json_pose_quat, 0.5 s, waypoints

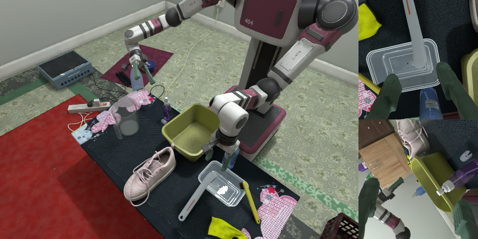R 404 -369 208, 37 85 -38, -73 1 -69, 100. L 517 147 189, 18 0 -98, 6 -100 1, 50. Camera 893 315 864, -48 -45 -76, -68 73 0
{"right": {"position": [0.404, -0.369, 0.208], "rotation": [0.550, -0.697, 0.451, 0.087], "gripper": 0.100}, "left": {"position": [0.517, 0.147, 0.189], "rotation": [0.002, 0.996, 0.028, 0.090], "gripper": 0.050}}

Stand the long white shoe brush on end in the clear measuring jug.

{"right": {"position": [0.404, -0.368, 0.207]}, "left": {"position": [0.527, 0.145, 0.092], "rotation": [-0.001, 0.993, 0.031, 0.110], "gripper": 0.044}}
